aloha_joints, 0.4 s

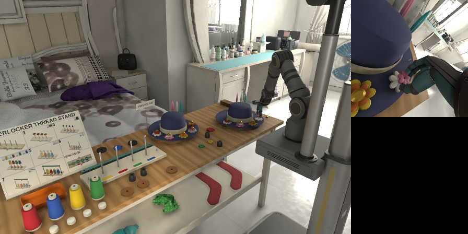R joints 14 37 -19 114 3 -5 15, 457 -255 67, -1 -1 -100, 71 -70 0, 29, tips 12 17 104, 20 60 105, 5 58 105. Torso joints 549. Base. Camera -484 1195 784, 72 -56 -40, -62 -78 -2
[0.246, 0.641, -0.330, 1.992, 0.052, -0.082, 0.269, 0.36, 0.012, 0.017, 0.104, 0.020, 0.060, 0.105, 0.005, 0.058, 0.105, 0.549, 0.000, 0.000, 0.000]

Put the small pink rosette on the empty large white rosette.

[0.255, 0.680, -0.318, 1.983, 0.055, -0.112, 0.274, 0.18, 0.014, 0.031, 0.101, 0.019, 0.051, 0.103, 0.006, 0.053, 0.103, 0.549, 0.000, 0.000, 0.000]
